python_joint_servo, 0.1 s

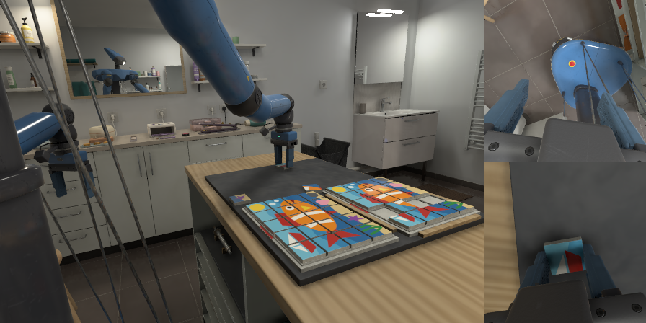R joints 13 43 47 0 -90 24, 655 -349 896, 0 0 -100, -61 -79 0, 47. L joints 1 -32 140 0 -109 -1, 235 217 911, 0 0 -100, 0 -100 0, 94. Torso joints 733. Base. Camera -368 -460 1172, 93 25 -25, 25 -97 -6
right.servo_j([0.229, 0.746, 0.828, 0.002, -1.578, 0.427])
right.gripper.move(0.047)
left.servo_j([0.013, -0.550, 2.446, 0.004, -1.896, -0.013])
left.gripper.move(0.094)
torso.move(0.733)
base.move(0.000, 0.000, 0.000)

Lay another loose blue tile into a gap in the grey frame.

right.servo_j([0.236, 0.727, 0.905, 0.002, -1.637, 0.411])
right.gripper.move(0.036)
left.servo_j([0.013, -0.551, 2.446, 0.004, -1.895, -0.013])
